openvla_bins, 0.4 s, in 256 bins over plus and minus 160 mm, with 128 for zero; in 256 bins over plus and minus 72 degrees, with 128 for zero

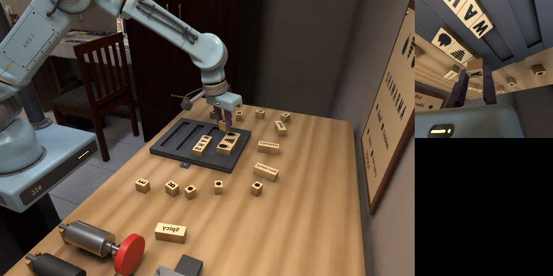R 40 -54 777, 18 82 54, -64 -32 70, 27. Base. Camera 449, -1 -84 -54

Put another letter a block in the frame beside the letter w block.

97 135 129 125 95 103 67 128 128 128
